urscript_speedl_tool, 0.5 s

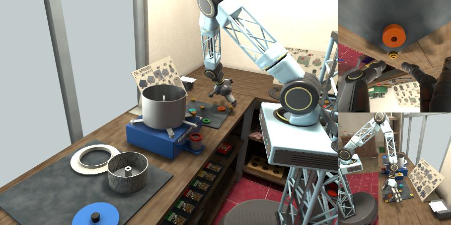R 390 695 1490, 50 83 25, -31 -10 95, 41, tips 0 -35 176, 30 124 157, 0 29 178, -30 124 157. Base. Camera 755, 1 46 89, 100 -1 0

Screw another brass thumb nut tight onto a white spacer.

speedl(in_tool([0.000, 0.000, 0.000, 0.00, 0.00, 0.00]), a=5)
rq_move(204)
set_thumb([0.000, 0.007, 0.000])
set_index([0.000, -0.002, 0.001])
set_middle([0.000, -0.004, -0.002])
set_ring([0.000, -0.002, 0.004])
set_base([0.000, 0.000, 0.000])
